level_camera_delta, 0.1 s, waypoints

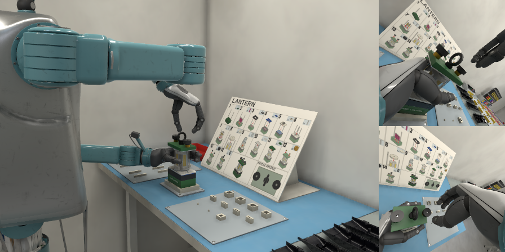R -5 244 1107, 0 100 0, 98 0 -19, 31, tips 14 23 124, 24 70 125, 7 69 125. L -5 351 1123, 60 0 -80, -80 0 -60, 58, tips 17 -13 124, 24 -91 125, 8 -82 125. Base. Camera 455, 0 21 98, 100 -1 0

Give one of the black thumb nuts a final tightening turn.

R495497485500472500501t500499500i500500500m500500500 L500500499500501501518t498510500i500496500m499491500 B499500500
